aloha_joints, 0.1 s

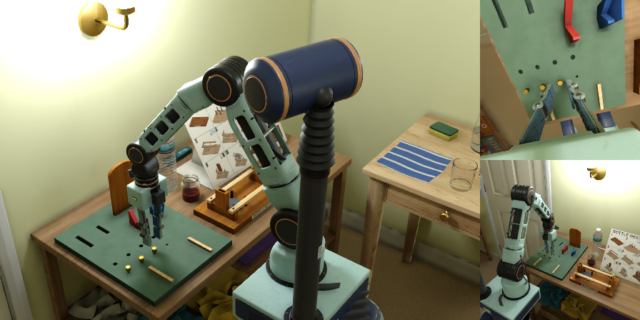R joints -8 26 2 114 -1 40 11, 462 74 867, 0 0 -100, 0 -100 0, 30. Torso joints 309. Base. Camera -569 975 1964, 53 -66 -53, -78 -62 0
[-0.146, 0.449, 0.031, 1.993, -0.024, 0.704, 0.193, 0.22, 0.309, 0.000, 0.000, 0.000]

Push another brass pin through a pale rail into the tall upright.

[-0.143, 0.455, 0.032, 1.998, -0.021, 0.689, 0.188, 0.22, 0.309, 0.000, 0.000, 0.000]
